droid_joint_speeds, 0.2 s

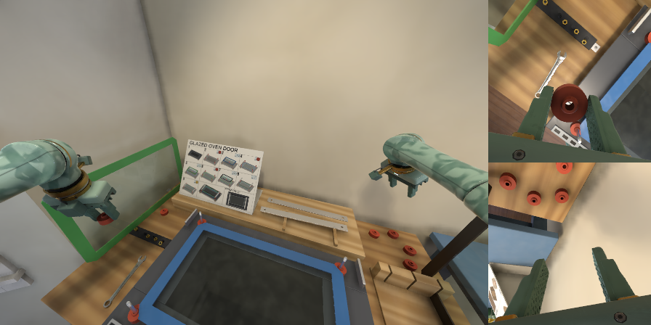R joints 88 44 -77 45 81 -102 -73, 613 -573 279, 13 -51 -85, 96 27 -1, 50. L joints 69 71 -52 113 115 -116 82, 462 383 307, 25 3 -97, 10 -99 -1, 37. Torso joints 365. Base. Head 0 30. Camera 147 0 657, 87 0 -50, 0 -100 0

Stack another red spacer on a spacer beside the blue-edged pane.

[0.12, -0.34, 0.06, -0.88, -0.19, 0.53, -0.85, 0.55, 0.00, 0.00, 0.00, 0.00, 0.00, 0.00, 0.00, 0.71, 0.000, 0.000, 0.000, 0.00, 0.00, 0.00]
